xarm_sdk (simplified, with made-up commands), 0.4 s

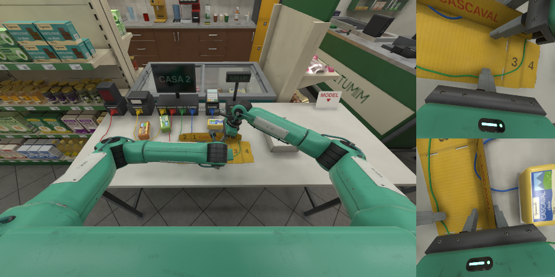R 610 -70 24, 0 37 -93, 100 0 0, 37. L 496 -63 17, 48 -15 -86, 1 -98 18, 0. Base. Head 0 50. Camera 130 0 596, 64 0 -77, 0 -100 0
right.set_servo_cartesian([610.3, -70.0, 23.5, 179.8, -21.8, 90.2])
right.set_gripper_position(289)
left.set_servo_cartesian([495.9, -62.9, 16.9, 168.4, -28.1, 6.0])
left.set_gripper_position(0)
base.move(0.0, 0.0, 0.0)
head.move(0.0, 49.9)

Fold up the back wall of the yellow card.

right.set_servo_cartesian([610.3, -70.2, 22.6, 179.9, -21.8, 90.1])
right.set_gripper_position(126)
left.set_servo_cartesian([498.8, -62.9, 7.0, 168.5, -27.9, 6.0])
base.move(0.2, 0.0, 0.0)
